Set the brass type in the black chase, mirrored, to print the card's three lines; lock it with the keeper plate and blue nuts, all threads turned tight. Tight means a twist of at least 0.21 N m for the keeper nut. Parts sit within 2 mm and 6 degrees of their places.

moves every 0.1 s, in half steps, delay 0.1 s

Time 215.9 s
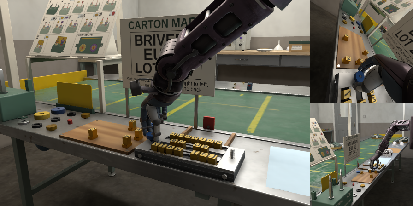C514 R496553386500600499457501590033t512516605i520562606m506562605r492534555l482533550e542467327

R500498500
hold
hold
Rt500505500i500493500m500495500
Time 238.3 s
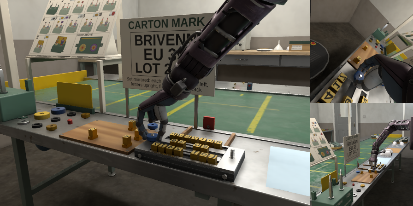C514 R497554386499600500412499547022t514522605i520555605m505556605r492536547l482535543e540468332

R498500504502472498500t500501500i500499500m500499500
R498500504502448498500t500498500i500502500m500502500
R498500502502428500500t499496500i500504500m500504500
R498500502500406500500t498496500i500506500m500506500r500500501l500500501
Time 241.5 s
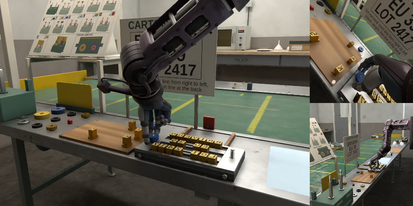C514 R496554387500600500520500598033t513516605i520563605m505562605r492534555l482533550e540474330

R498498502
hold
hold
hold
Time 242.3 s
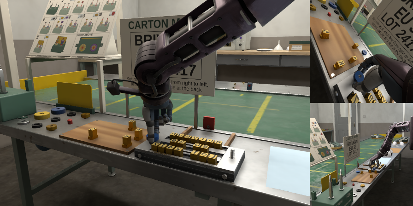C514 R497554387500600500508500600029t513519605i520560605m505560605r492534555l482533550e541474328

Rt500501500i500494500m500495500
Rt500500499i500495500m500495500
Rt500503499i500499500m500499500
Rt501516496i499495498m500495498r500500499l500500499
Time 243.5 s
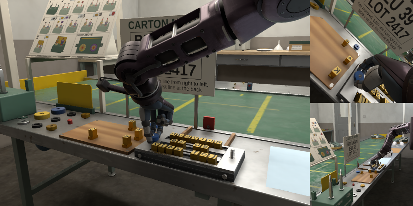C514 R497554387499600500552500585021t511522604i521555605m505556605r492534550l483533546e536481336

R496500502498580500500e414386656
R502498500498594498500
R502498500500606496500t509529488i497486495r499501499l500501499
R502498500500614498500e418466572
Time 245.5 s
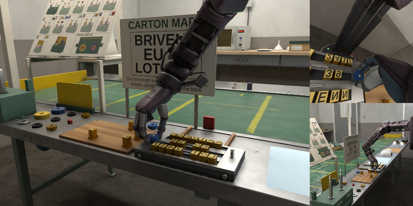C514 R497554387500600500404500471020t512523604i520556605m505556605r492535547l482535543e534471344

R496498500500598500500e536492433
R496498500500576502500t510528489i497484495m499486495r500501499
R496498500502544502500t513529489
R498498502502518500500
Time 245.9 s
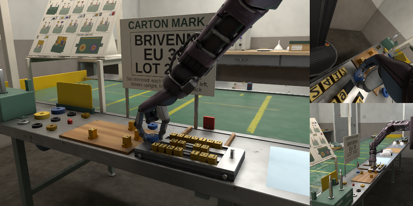C514 R497554386499600500405499532020t506523603i521555605m505556605r492536547l482535543e539469334

Rt516529488m500486494
Rt517530488m500487494
hold
Rt508516496i498492498m499494498
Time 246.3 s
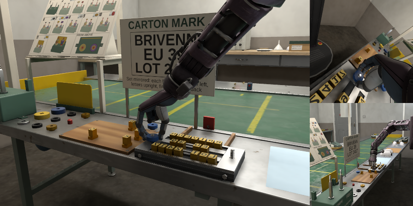C514 R497554387499600501406499535020t508523604i521555605m505554605r492536547l482535543e539468334

Rt499500500i500499500m500501501
Rt499498500i500501500m500503501
Rt499496499i500504499m500505500
Rt502491499i500510499m500510499r500500501l500500501
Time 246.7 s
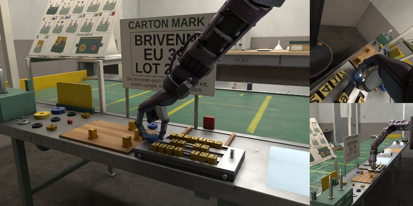C514 R497554387499600501406499535025t506520604i522557606m505557605r492536547l482535543e539468334

Rt505491500i499510500m500510500r500498505l500500503
Rt505494500i498505500m501505500r500499504l500499503
Rt504499501r500498504l501498505
R498494500r500499504l501498503
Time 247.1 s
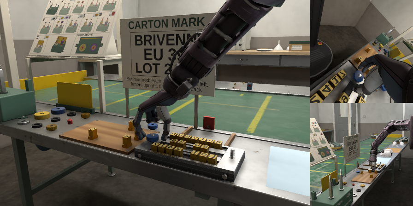C514 R497554387499600501406499535040t511512604i520565605m505565605r492535551l482534546e539468334

R498484500r500499504
R496472498t501501500r500500503l500500501
R496466498l500500502e506484484
R498470500500488500500
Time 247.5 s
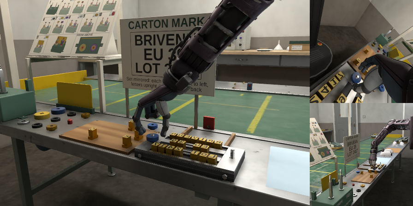C514 R496550387499600501406499535039t512513604i520565605m505565605r492534555l482533549e539466333

R498480500500464498500
R498490502502438496500
R498498504506418494500
R498498504510406492500
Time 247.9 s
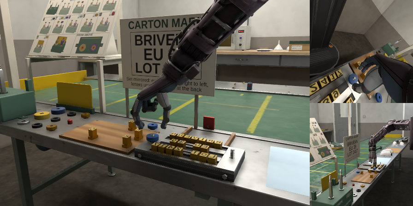C514 R497547387501600503400501497039t513514604i520565605m505565605r492534555l482533550e538467337

R496498504508400492500
R496498506504400490500
R498500510500400490500e452496571
R498500512498400490500e444486575
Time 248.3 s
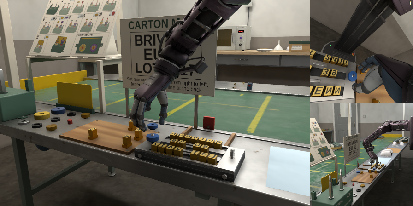C514 R497547389502600508426507433039t513514604i520565605m505565605r492534555l482533550e530468350

R498500512498400490500e436470576
R498498512498400490500e438476566
R498498512496400490500e441472552
R498500514496400490500e439476550
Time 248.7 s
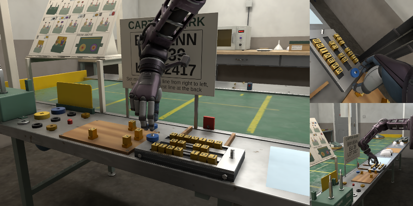C514 R497547391503600508489509401039t513514604i520565605m505565605r492534555l482533550e518463363

R498498516496402490500e443468541
R498498518498402492500e453474531
R498500518498402492500
R498500518498400492500
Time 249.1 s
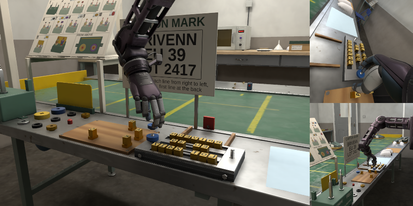C514 R497547395503600508556506417039t513514604i520565605m505565605r492534555l482533550e508458370

R497498520498400490500
R497498522496400490500
R497498522496402492500
R497498524492402496500
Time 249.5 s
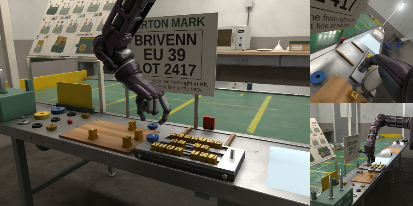C514 R497547400503600508597499474039t513514604i520565605m505565605r492534555l482533550e504453372

R497500526488402498500e522494487
R497500528488400498500e559518468
R499500528492400500500e583534450
R501498528496400500500e575522448
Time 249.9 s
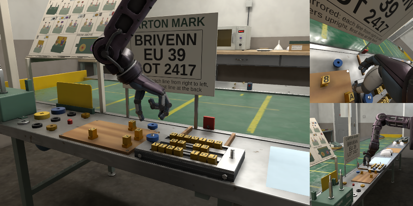C514 R496547405501600501590499544039t513514604i520565605m505565605r492534555l482533550e513455366

R499498528498402500500e574522442
R497498530500400502500e574540432
R499500532502400502500e576550422
R501500532502402502500e558544433
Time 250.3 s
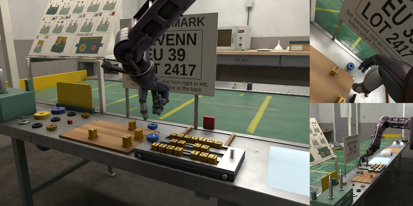C514 R496547411500600499540501592039t513514604i520565605m505565605r492534555l482533550e527462354

R503498534502406500500e537528455
R501498536502430500500e517522476
R499496538502466502500e502518496
R499514534502490502500e490522514
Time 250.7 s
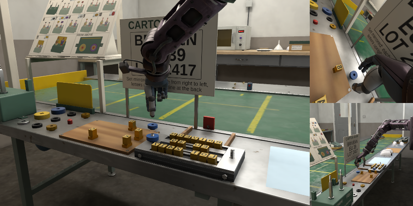C514 R496547418500600500491500600039t513514604i520565605m505565605r492534555l482533550e531467348

R499546526
R500554516
R500530506
hold
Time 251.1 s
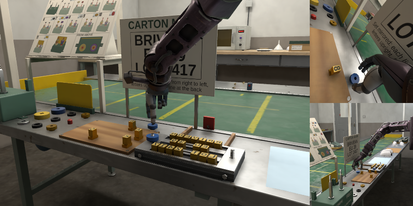C514 R496555422500600500491500600039t513514604i520565605m505565605r492534555l482533550e528473351

hold
hold
hold
R498506500
R496512500
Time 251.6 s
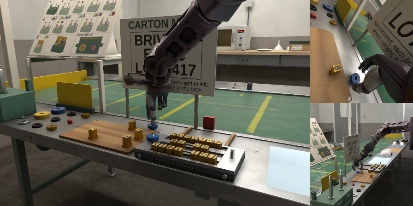C514 R496555422500600501491499600039t513514604i520565605m505565605r492534555l482533550e528473351

R496520500
R498522500
R498514500
hold
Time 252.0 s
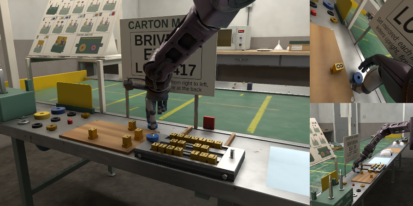C514 R496559422500600501491499600038t512515604i520565605m505565605r492534555l482533550e528477352

hold
R498500498t501504500i500496500m500495500
hold
Rt501504500i500496500m500495500
Rt500503500i500496500m500495500
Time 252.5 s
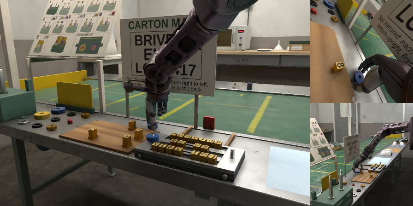C514 R496559422500600500491500600032t512517604i520562605m505561605r492534555l482533550e528477352

Rt500503500i500496500m500495500
Rt500503500i500496500m500495500
Rt500499500i500496500m500501500
Ri500496500m500501500
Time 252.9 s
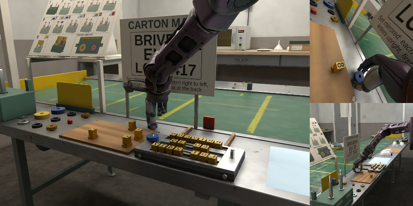C514 R496559422500600501491499600025t513519604i520557605m505557606r492534555l482533550e528477352

R498500500i500496500
Rt500504500i500501500m500498500
Rt501509499i500499500m500495499r500500498l500500498
Rt500507499m500496499
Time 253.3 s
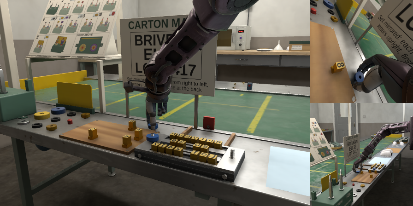C514 R496559422500600501491499600025t513519604i520555605m505557606r492534555l482533550e528477352

R498496500i500498500m500495499r500500497
R498488500t500506499i499497499l501500498
R496478498t500507499m500494498r500500498
R490466488t500508498r500500498l501501498
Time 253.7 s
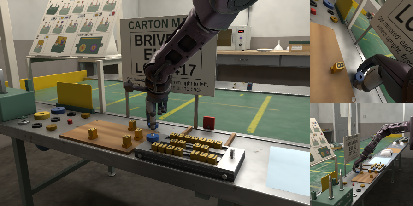C514 R496558422500600501491499600022t513520604i520554605m506557606r492534552l482533548e528475352

R489460474t500509498r500500498l500500498
R503452460r500500498
R525452449r500500498l500500498
R546466433500502500500
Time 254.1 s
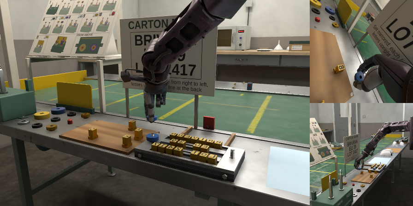C514 R497550416500600501491499600022t513521604i519554605m506556606r492534550l482533545e534469345

R558486419t500510498i500497500m499493498r500501498e546498407
R562498414498502500500t500511497i500496499l500501499e543510397
R564500412t500512497m499492497e537508389
R564500414r500501499l500501499
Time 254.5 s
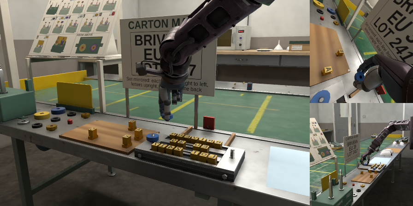C514 R509547400500600500493499600021t513521604i520554605m505556606r492534548l482534544e542469324

R564500412500502500500t500509498i500497499m500493497e519502390
R564500412t500508499i500498500m500494498
R564500412r499501500
R564498414500502500500t500508498
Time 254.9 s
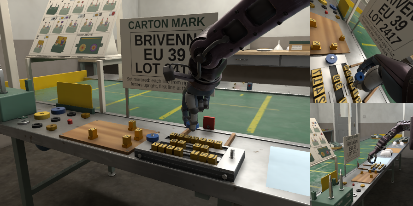C514 R521547384500600501493499600021t513521604i520554605m505556605r492535547l482535543e545469307

R560500418e490494406
R552506429e488502422
R537510449e489504448
R519508474498500498500e495502476
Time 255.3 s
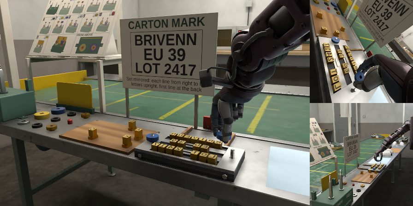C514 R535547366499600501494499600022t513521604i520554605m505556606r491536547l482535543e543468286

R506504492e498500492
Re500500500
hold
hold
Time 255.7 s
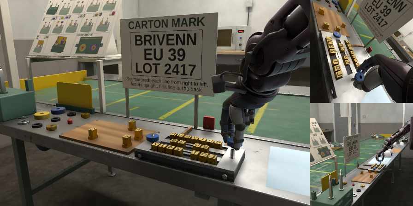C514 R537548364500600500495500600022t513521604i520554605m505556606r491536547l482535543e543468285

R494502498
R492506498
R494508500
R496508502
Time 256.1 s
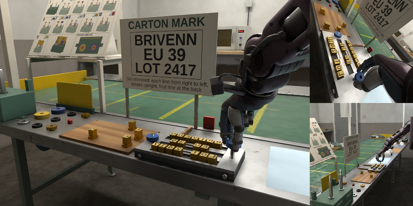C514 R536549364500600500495500600022t513521604i520554605m505556606r491536547l482535543e543468286

R498510500
R498514500
R498516500
R498514502
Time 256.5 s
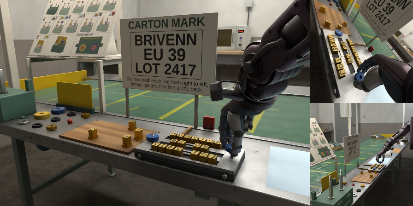C514 R536552364500600500494500600022t513521604i520554605m505556606r491536547l482535543e543469287

R498508500
R498502500
Rt500510498i499498499
hold
Rt500511498i499497499m500493498
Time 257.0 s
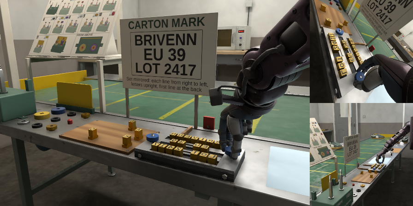C514 R536553364500600500494500600021t513521604i520554605m505556605r491536547l482535543e543470287

R498502500500514500500t500512497m500493497
R498502502500540500500
R498504502498568500500r500501499
R500502502500590500500
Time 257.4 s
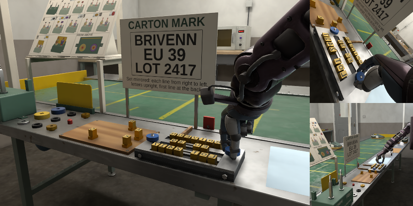C514 R536553364500600499519500598021t511522604i520554605m505557605r491536547l482535543e543473286

R502502504502604500500
R502502504502612500500
R502500502500604500500e506526568
R502502502500578498500
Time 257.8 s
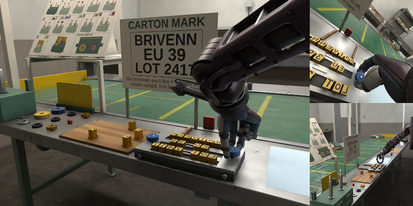C514 R536553364500600501580500560021t512522604i520554605m505557605r491537547l482535543e544479295

R500502502498552498500
R498502502498538500500e501504540
R496502502500536502500e506468558
R498502500500538500500e506444580
